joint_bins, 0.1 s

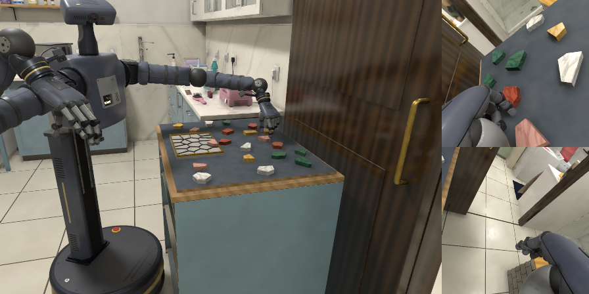R joints -28 75 71 115 87 -98 11, 367 -494 1098, 0 0 -100, 100 0 0, 96, tips 15 -12 123, 21 106 124, 4 106 125, -13 107 122, -28 104 102. L joints 82 35 -83 42 114 -61 -54, 713 281 891, 1 -2 -100, -61 79 -2, 36, tips 15 -11 124, 15 -82 126, 6 -44 74, -10 -40 66, -21 -39 59. Torso joints 639. Base. Camera 869 -1061 1334, -25 90 -36, 96 27 1

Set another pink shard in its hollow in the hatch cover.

128 128 128 128 128 128 128 255 128 128 128 128 128 128 128 128 128 128 128 128 128 128 128 125 127 129 126 128 129 126 80 128 128 128 128 128 128 128 128 128 128 128 128 128 128 128 128 128 128 128
